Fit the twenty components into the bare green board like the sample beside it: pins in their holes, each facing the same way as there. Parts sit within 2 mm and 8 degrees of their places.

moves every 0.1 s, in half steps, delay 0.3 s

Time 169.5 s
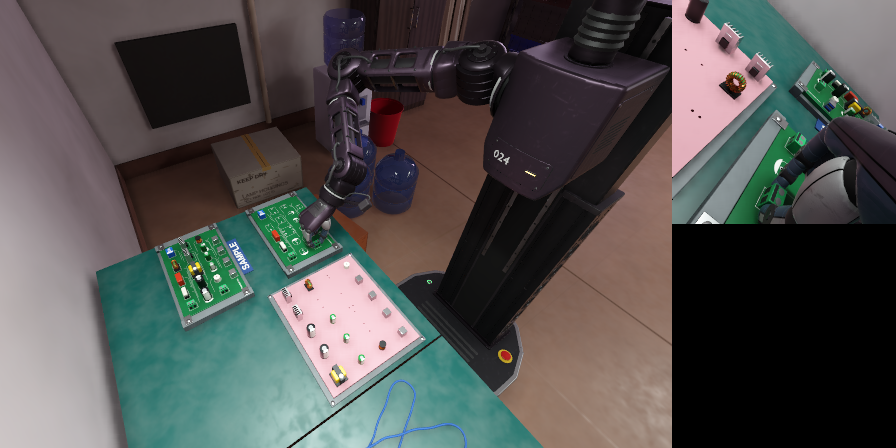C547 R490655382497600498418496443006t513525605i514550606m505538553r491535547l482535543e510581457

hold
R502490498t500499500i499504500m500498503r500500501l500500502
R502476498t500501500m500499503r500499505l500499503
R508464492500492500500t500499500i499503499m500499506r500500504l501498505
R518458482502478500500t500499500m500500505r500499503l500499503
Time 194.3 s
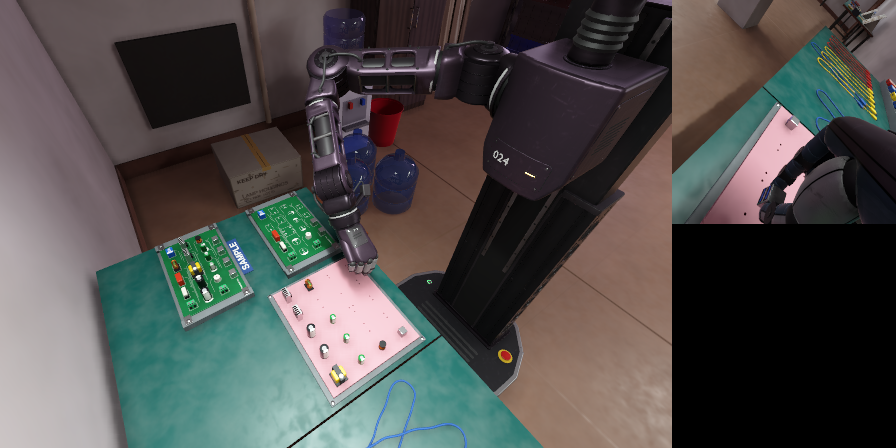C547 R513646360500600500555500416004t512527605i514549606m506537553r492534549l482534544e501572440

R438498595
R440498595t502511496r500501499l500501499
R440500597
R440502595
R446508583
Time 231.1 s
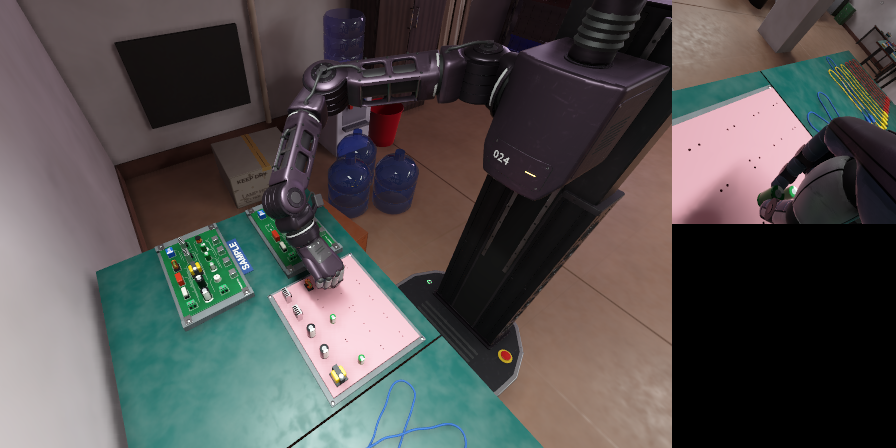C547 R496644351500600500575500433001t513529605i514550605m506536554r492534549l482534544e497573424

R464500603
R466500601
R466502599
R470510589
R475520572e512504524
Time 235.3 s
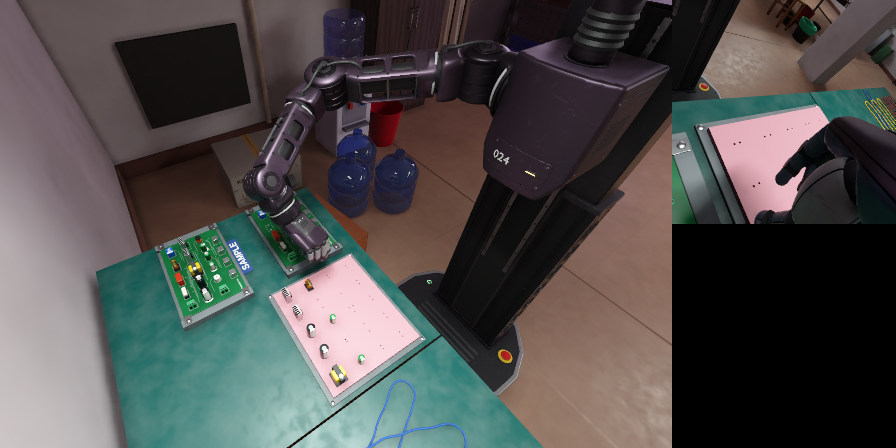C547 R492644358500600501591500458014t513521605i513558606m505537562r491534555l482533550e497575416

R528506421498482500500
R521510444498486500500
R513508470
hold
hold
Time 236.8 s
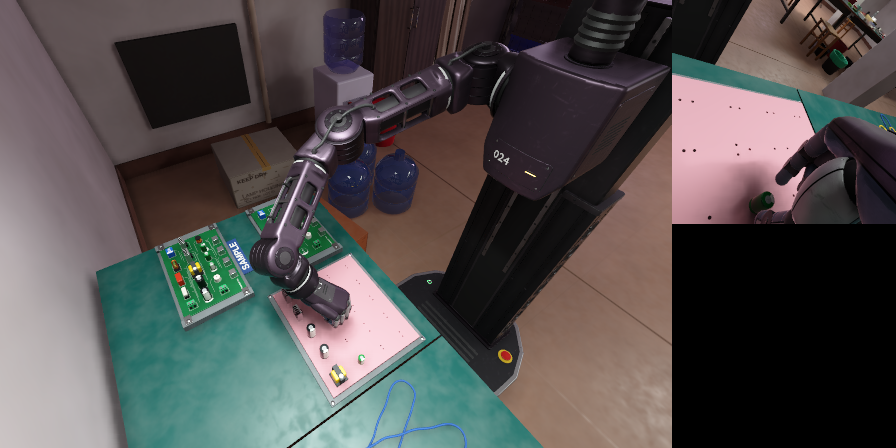C547 R501653331500600500598499479013t513522605i513557606m505537562r491534555l482533550e505585387

Rt500505500i501494500
Rt500505500i501493500
Rt500504498i501495498m500500499
Rt500509497i501490496m501500498r500500498l500501498
R502498500t501512496i502488495m501500497l501500498
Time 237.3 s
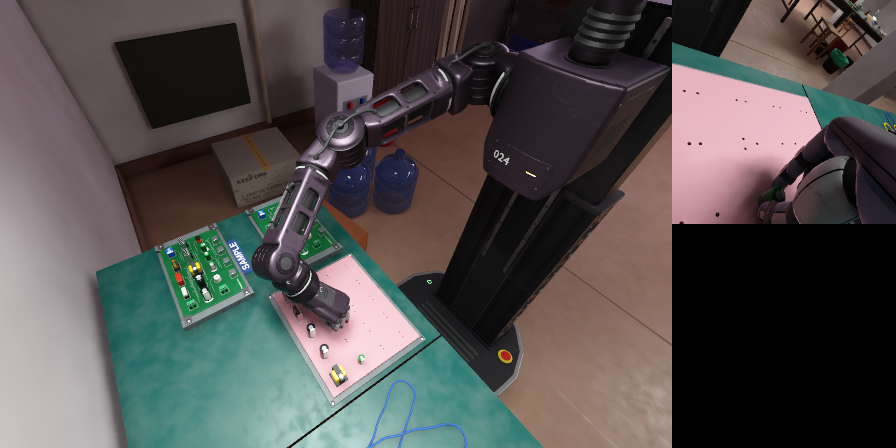C547 R501655331500600500598500479003t513528605i513550607m505537563r491534555l482533550e505586387

R502484498t501512496i501489496r500500497e496482502
R502468498500504500500t502513496i502489496m500500497l501501498
R500462504500518500500r500500498l501500498
R500466510500532500500i502488496m500500497r500500498
R496470518500538500500r500500498l500500498
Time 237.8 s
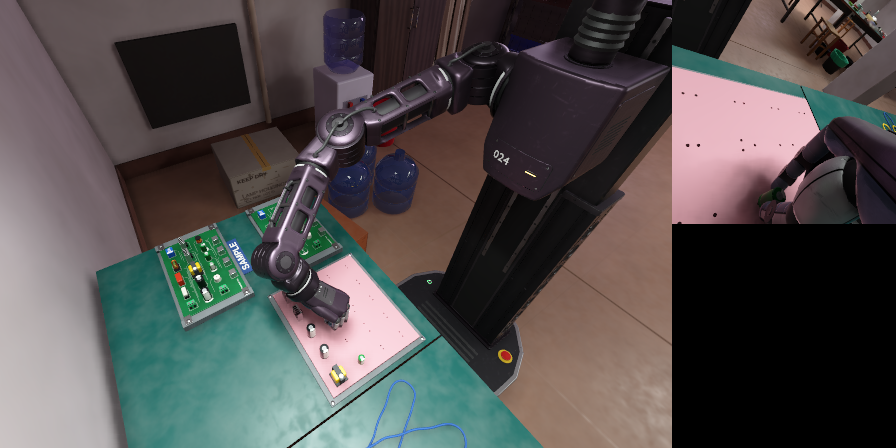C547 R501652331500600500598500479002t513528605i513549606m506537559r492534553l482533548e504583388

R494476524500540500500
R491482528500538500500m500500498r500500498l500500498
R491486530500538500500e487478562
R491490532500538500500m500500498r500501498l500501498e489478558
R491494534500540498500
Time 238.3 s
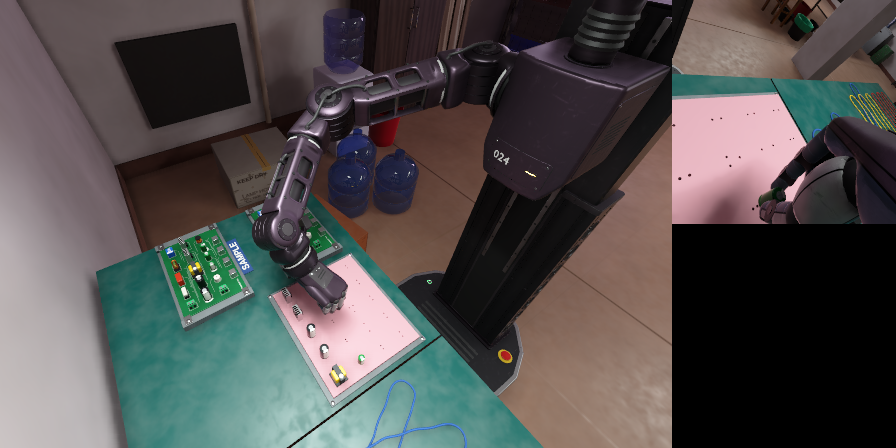C547 R499645336500600500586500449002t513528605i513549606m506537556r492534550l482533545e499577403

R491496534500538498500m500500498
R489496534500538500500
R491498532500538500500m500501498r500501499l500501499
R491500532500540500500
R491500534500540500500e503478546
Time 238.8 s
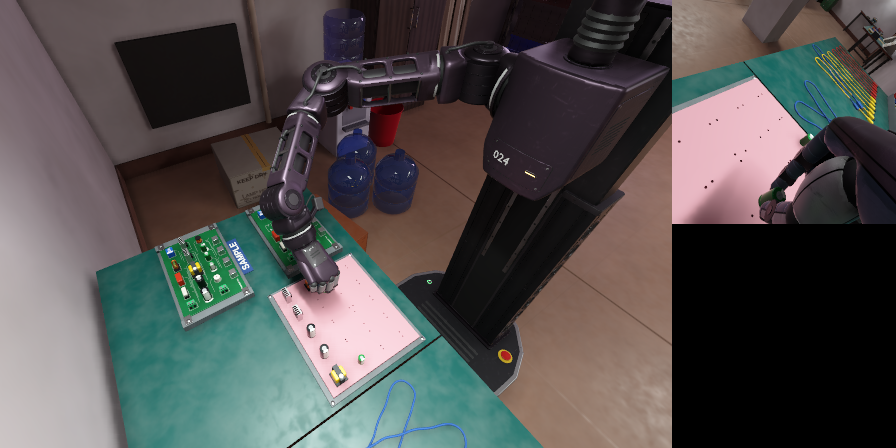C547 R496644345500600500563500423002t513528605i513549606m506537554r492535548l482534543e497573418

R491498534500538500500
R489498532500538500500
R491498532502538500500
R491498532502538500500e507480538
R491498534500538500500e509488538
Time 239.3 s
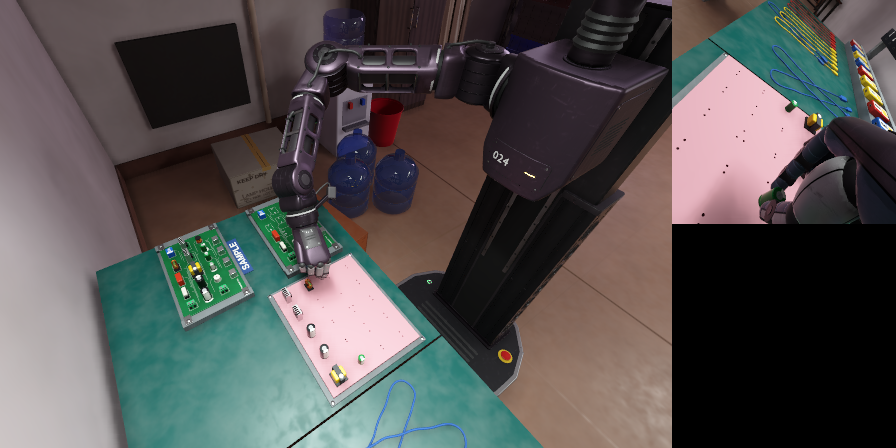C547 R493644353500600500532499405003t513528605i513549606m506538553r492535547l482535542e498568430

R489500534500540500500e511496544
R491500532500538500500e513504544
R491500532500540500500
R489498532500540500500
R489498532502540500500
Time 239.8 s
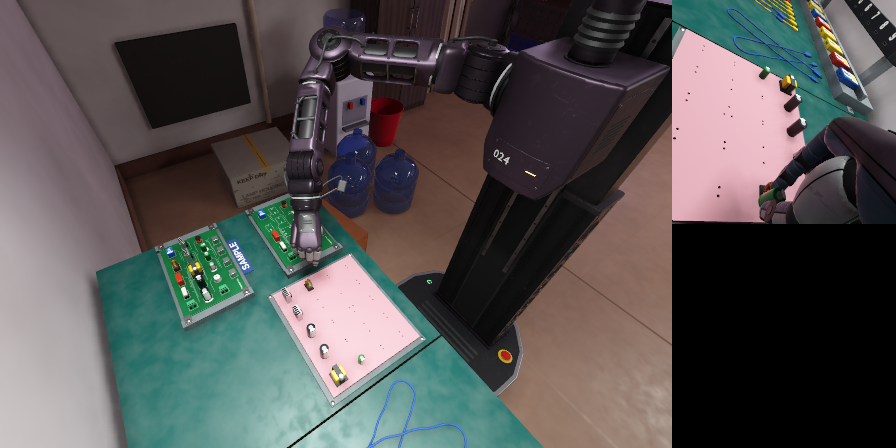C547 R490644362500600500498500400003t513528605i513549606m506538553r492535547l482535542e501565441

R491500532502538500500
R489500532500538502500
R489500532500540502500e523528542
R489500532500540500500
R489500532500538500500
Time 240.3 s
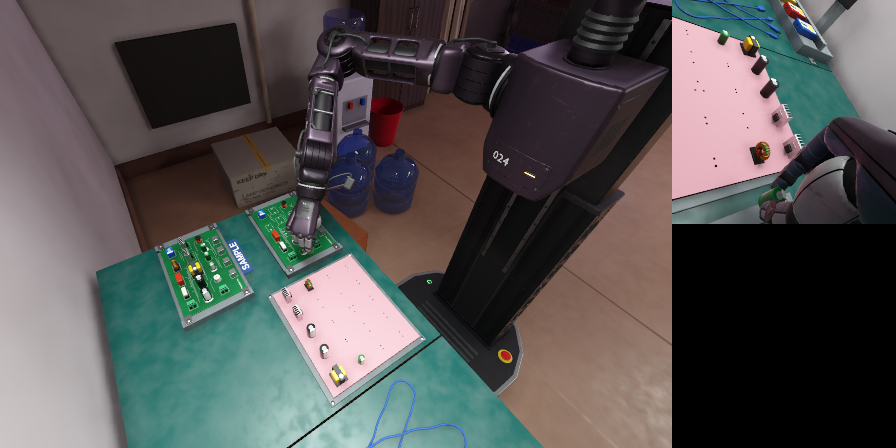C547 R487644371500600500464500407003t513528605i513549606m506538553r492535547l482535542e505568451

R491500532500538500500
R491500534502540500500
R491498532500540500500
R489498532500540500500
R489500532500538500500
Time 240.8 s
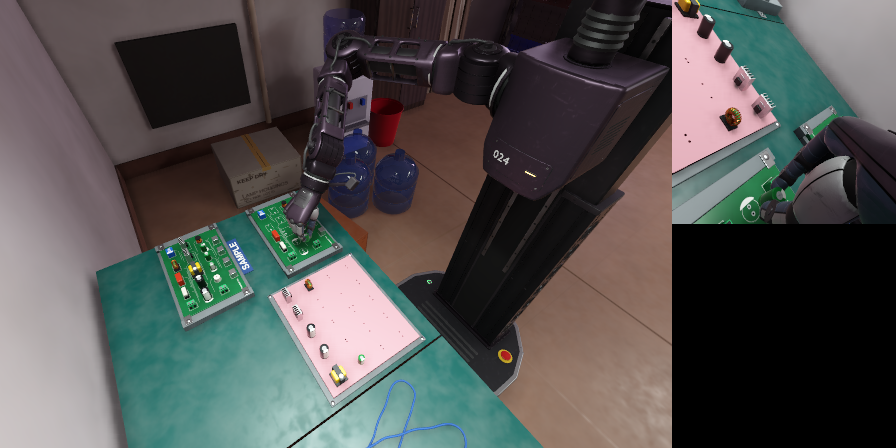C547 R484644379500600500434500425003t513528605i513549606m506538553r492535547l482535542e509572458

R489500532500538500500
R491500532502538500500
R489500532502540500500
R489500532500538500500
R489500532500538500500
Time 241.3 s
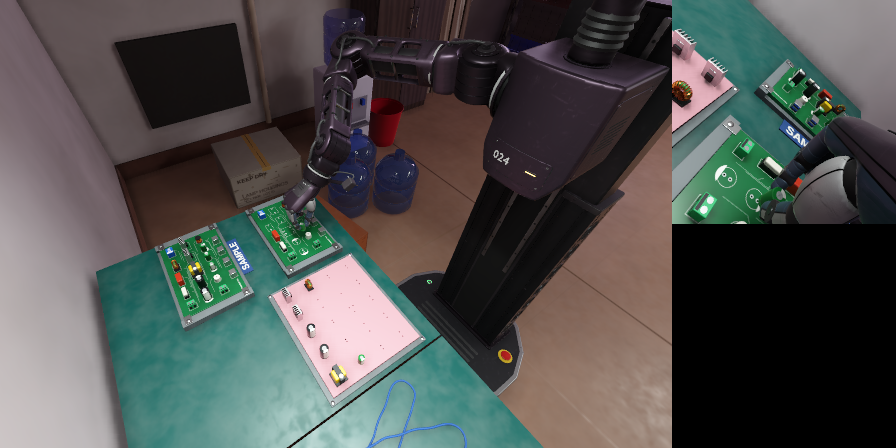C547 R481644388500600500412500452003t513528605i513549606m506538553r492535547l482535542e512573461

R491500532500538500500
R491502532502538500500
R491504532502538500500t503512496r500501499e496492496
R489506530500540500500
R489510528500540500500
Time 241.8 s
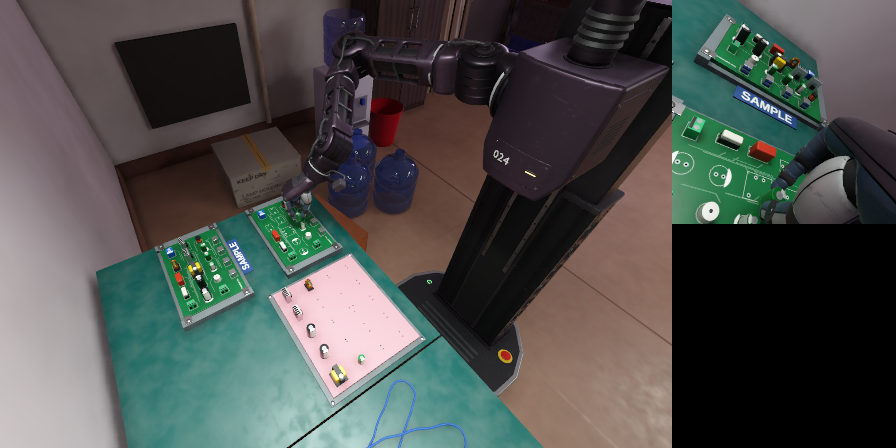C547 R478644397500600500401500485003t513528605i513549606m506538553r492535547l482535542e513574463

R492518526502538500500
R496524516502526500500
R500528506500516500500
R502520500
hold
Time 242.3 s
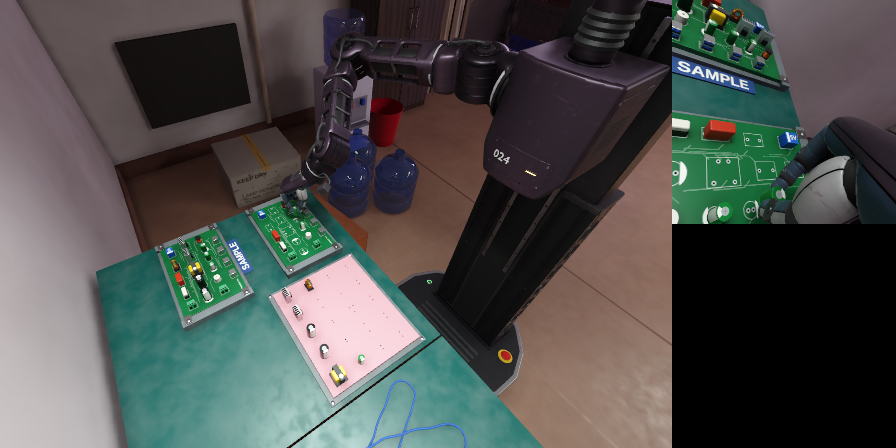C547 R475648404500600500401500517003t514529605i513549606m506538553r492536547l482535542e511574460

hold
hold
R502502500504502504500
R502504498508502506500
R502508498506502506500
R500508500t500512497
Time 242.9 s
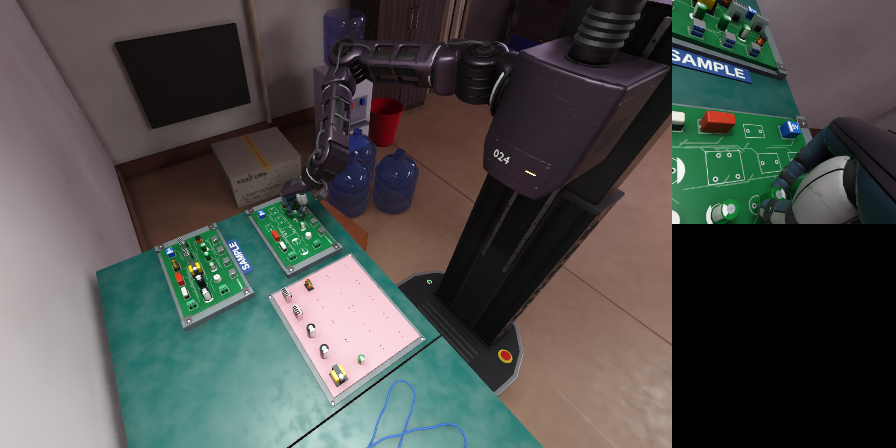C547 R475650404500600500402500520003t514529605i513549606m506538553r492536547l482535542e510576459

R500508500
R502506500
R502508498
R502508498
R502508500
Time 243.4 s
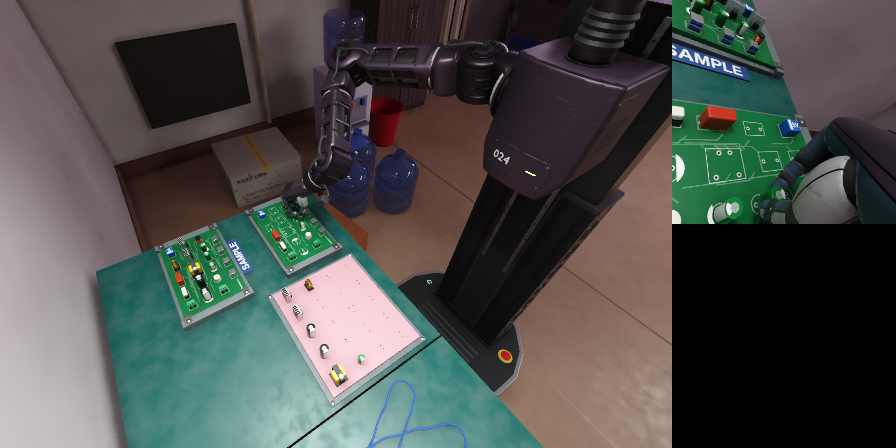C547 R475652404497600503402496522003t513529605i513549606m506538553r492536547l482535542e509577457

R502508500
hold
hold
R502502500
R502496500
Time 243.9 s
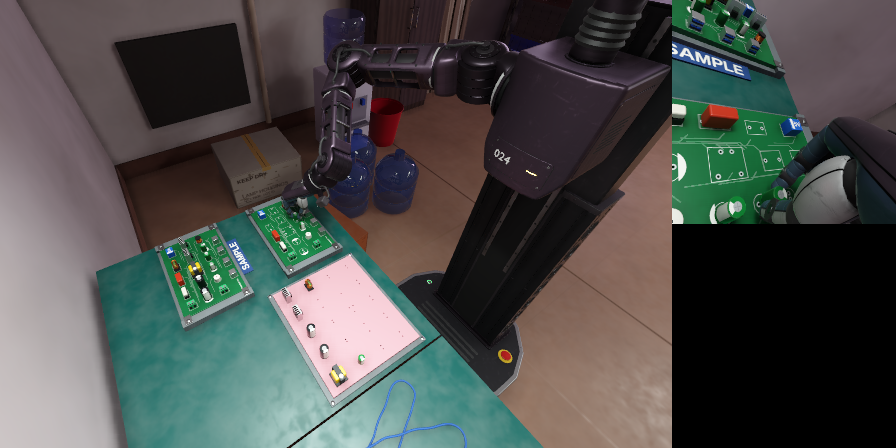C547 R475653404496600503402496522002t513529605i513549606m506538553r492536547l482535542e509577457

R502490498
R502488498
R502490498
hold
hold
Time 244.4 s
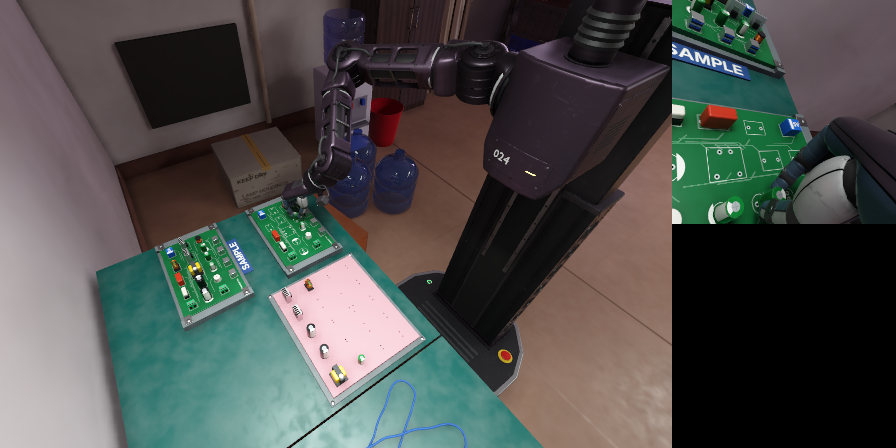C547 R475652404497600503402496522003t513528605i513549606m506538553r492536547l482535542e510577457

hold
R500500500498504500500
R500504500494510500500
hold
R502506498
R502506498
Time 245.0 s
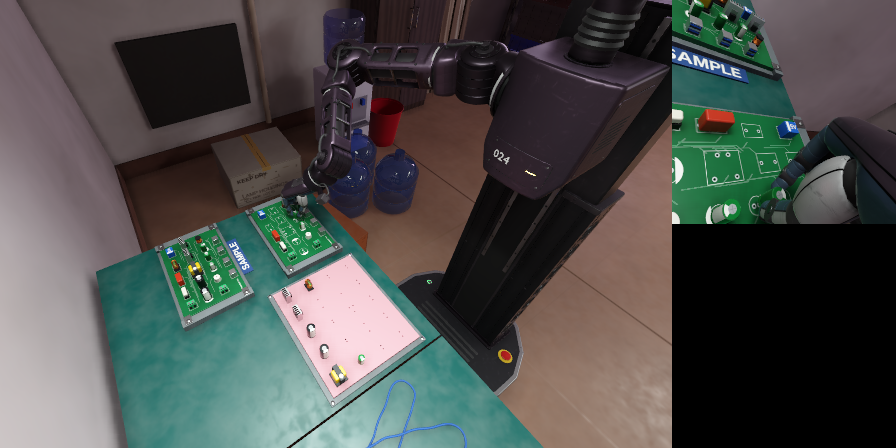C547 R475651404497600502403497523003t513528605i513549606m506538553r492536547l482535542e510577458

R502508498
R502508500
R502506500
hold
hold
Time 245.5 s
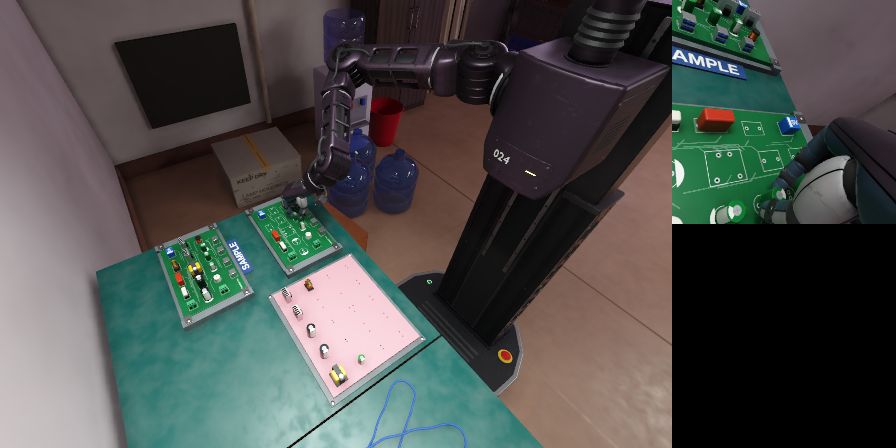C547 R475653404497600500403497526003t513528605i513549606m506538553r492536547l482535542e510578457

Rt501509497i502491497
Rt500503499i500497499
Rt500499500i500501500
Rt500497500i499503500
Rt500495500i499505500
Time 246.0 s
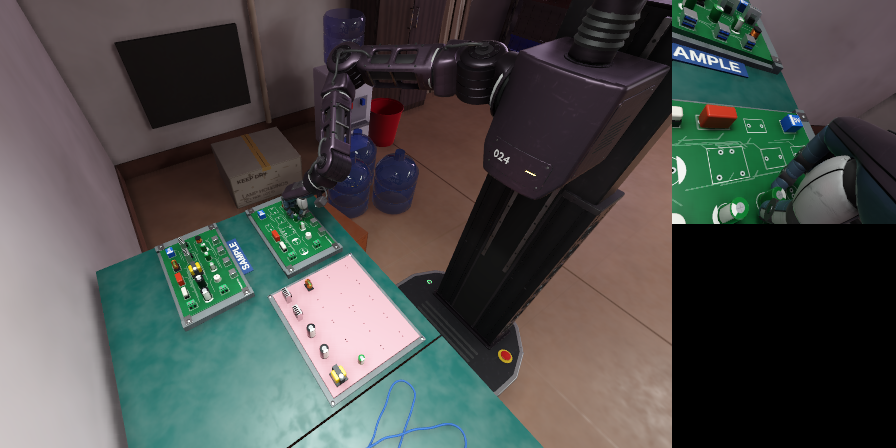C547 R475654404497600500403497526003t513528605i514549606m506538553r492536547l482535542e510578457

R502496498t500494499i499507499m500498503r500499504l500499503
R502482498t500497499i500505499m500497505r500499503
R502468496i500502500m500499504r500498506l501498505e500480506
R506458484500498500500t500501500m500500503r500500503l500499502
R515458464500496498500t500499500i500501500m500500502r500500503l501498503e486478484
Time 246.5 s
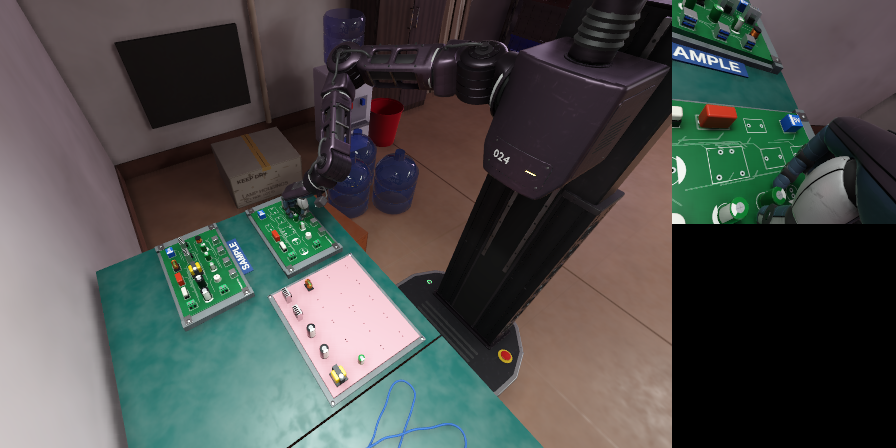C547 R475653404497600500403497526011t513523605i512555606m506537554r492536548l482535544e510577457

R527470437500494498500m499501504r500500502e465462447
R536482415500492500500l501499502e450448411
R538490405500490500500m500501503r500500502e448446387
R542496401502490498500m500500502r500500501
R544498399502490498500r500500501l500501501
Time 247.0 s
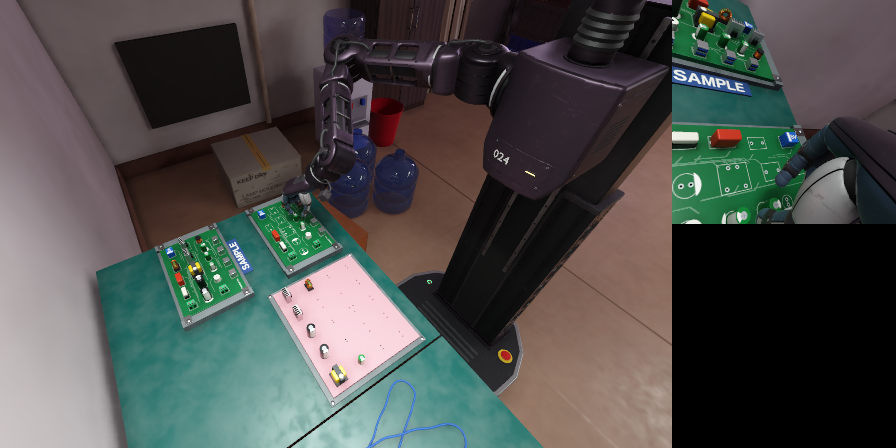C547 R479644395498600500403498523013t513522604i513557605m505536559r492535553l482532548e503569447

R544500395500490500500r500499501e483472366
R544500395500490500500e492472372
R544498393500490498500e504482378
R546498393498490498500e512486388
R546498395498490498500e520496394
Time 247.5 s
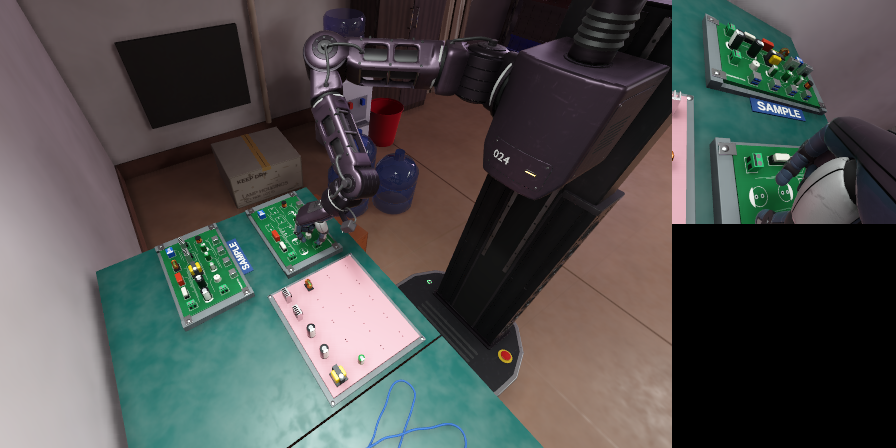C547 R490644369498600500401498514013t513522604i513558605m505537562r492534555l482533550e497561414

R546498397500490500500e524508406
R544500395500490500500e528514415
R544500397500490500500e534514417
R544498395500490498500e540514417
R544498399500490498500e539516427
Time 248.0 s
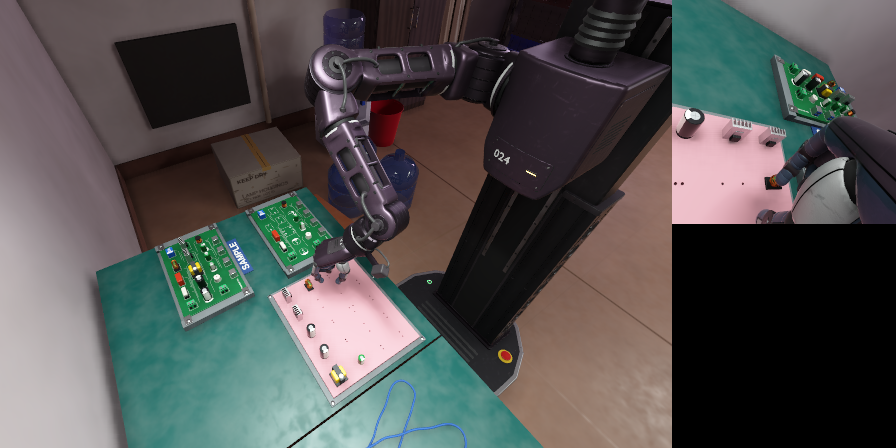C547 R501644342499600500400499505013t513522604i513558605m505537562r492534556l482533550e502561387

R542502405498490500500e541520433
R533508425498492500500e537520445
R525512444498494500500
R513508470e514522482
Re502514498
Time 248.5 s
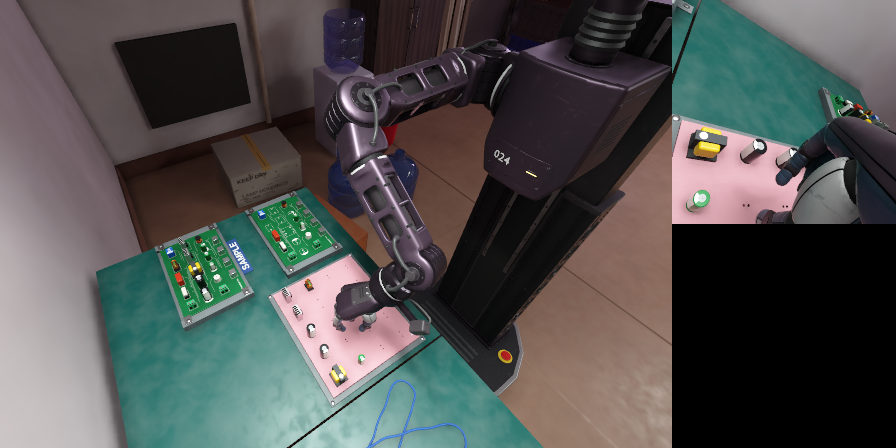C547 R512644316500600500400500497013t513522604i513558605m505537562r492534556l482533550e513566368

R502500500
hold
hold
hold
hold
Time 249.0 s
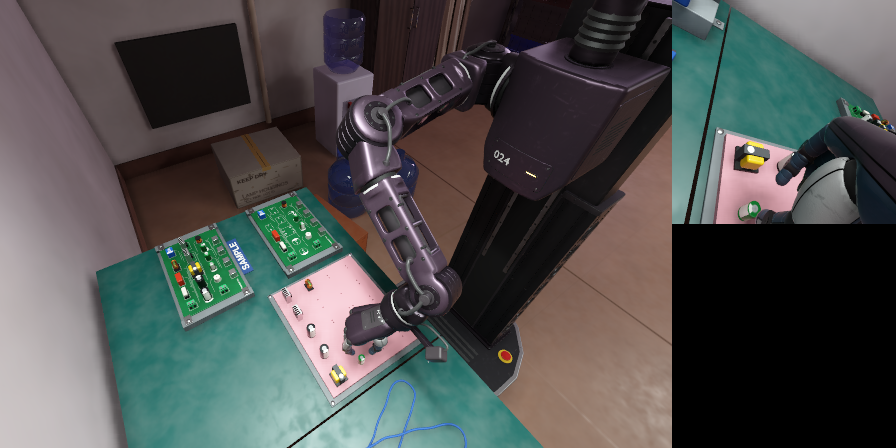C547 R514646310500600500400500495013t513522604i513558605m505537562r492534556l482533550e515568366

R500500502
hold
R502500502
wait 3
R502518500
R502534500
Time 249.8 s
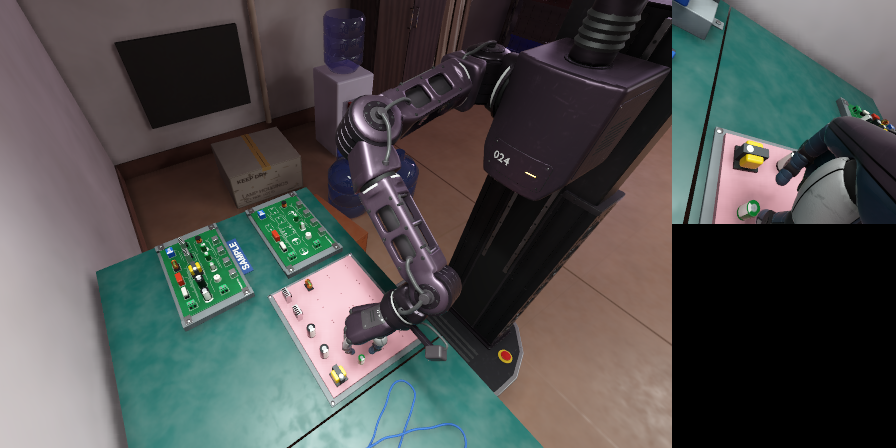C547 R514646311500600500400500495013t513522604i513558605m505537562r492534556l482533550e514568367

R502540500e504538500
R502536500t500504500i500495500e502544506
R502524502
R502512502t500504500i500495500
Rt500504500i501495500
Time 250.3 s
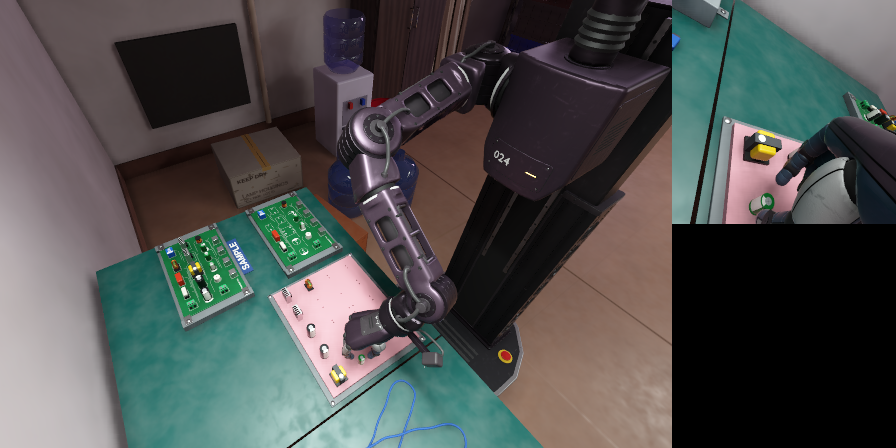C547 R514653311500600500400500495012t513522604i513557605m505537562r492534556l482533550e515576367

Ri501495500
Rt500504500i501495500
Rt500502500i500496500
Rt500504499i500496499
R502496500t500508497i501491496m500500498r500500498l500500498
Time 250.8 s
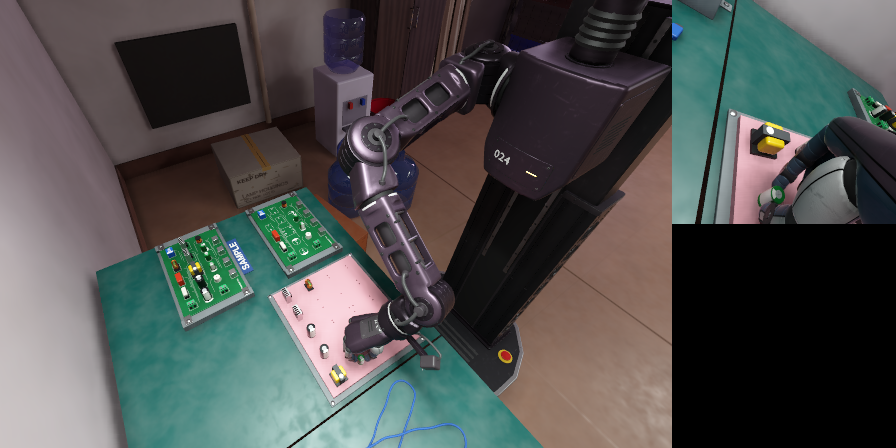C547 R514655311500600500400500495004t513527605i514550606m505537562r492534556l482533550e515577367

R502484500500498500500t501510497i502490496m500500497e500480494
R500468502500496500500t501512496i502489496r500500497e496464496
R496456514500488500500m500500497l501500498e484442512
R489452532500478500500t501511497m500500497r500500498e471434529
R477462556500470500500r500500498l501500498e459438557
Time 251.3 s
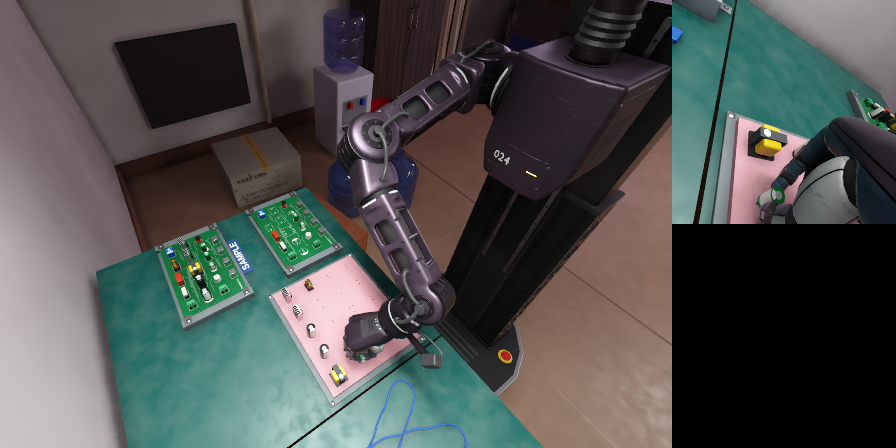C547 R514652311500600500400500494002t513528604i514548605m505537559r492534553l482533548e515573367

R469474573500466500500
R464488585502464500500m500500498r500500498l500500498
R464496587502462500500
R466500587500462500500m500500498r499500498l500500498e458500619
R466500587500462500500m500500498r499501498l500501499e463522637
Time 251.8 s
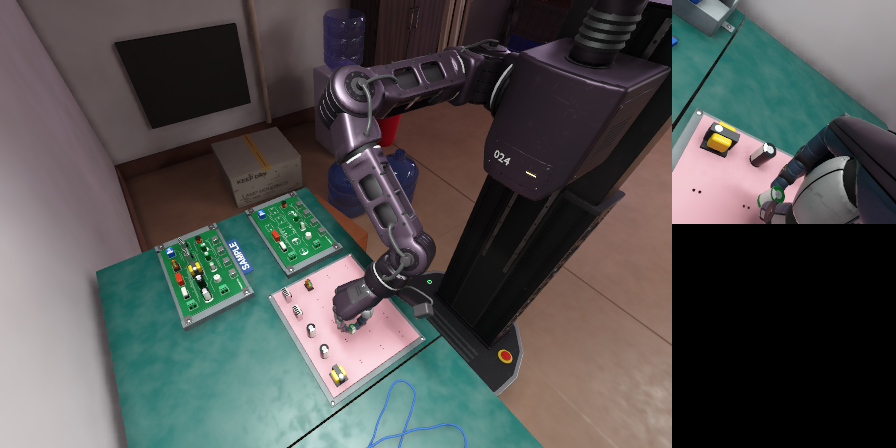C547 R507644326500600500405500468002t513528604i514549605m505537556r492533551l483533546e505560382

R466498587500462500500e475532650
R464498587500462500500e489534658
R464500585500464500500m500501499r500501499l500501499e507530652
R464500587500464500500e521522642
R464500587500462500500e532514629
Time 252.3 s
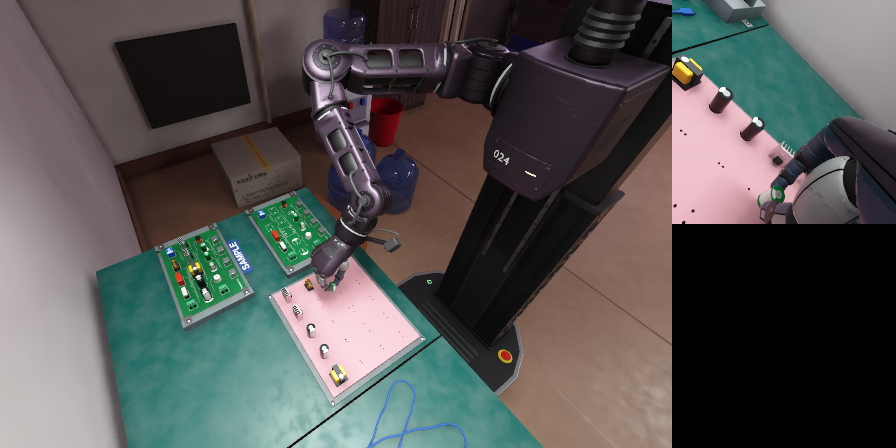C547 R498644348500600500422500438002t513528604i514549605m505537554r492534548l482534544e497564418

R464498587500462500500e540508619
R464500587500462500500e542502601
R464500585500462500500e542498585
R464500583502464502500e539496569
R467498577500466502500e531490551
